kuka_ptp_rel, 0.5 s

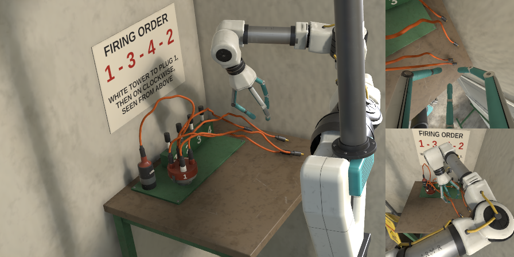R joints 124 78 -114 98 -100 114 -5, 398 -537 206, -20 -35 -91, -91 -27 31, 48, tips 0 -30 200, 26 15 200, -26 15 200. Torso joints 356. Base. Camera -255 1058 1125, 44 -76 -48, -89 -43 -13

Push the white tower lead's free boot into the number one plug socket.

PTP_REL {A1 -4.34, A2 4.77, A3 -1.10, A4 -4.50, A5 -2.85, A6 -3.10, A7 13.06}
GRIP(53.1)
SET_thumb({thumb_x 0.0, thumb_y -2.6, thumb_z 0.0})
SET_index({index_x 1.7, index_y 1.0, index_z 0.0})
SET_middle({middle_x -1.9, middle_y 1.1, middle_z 0.0})
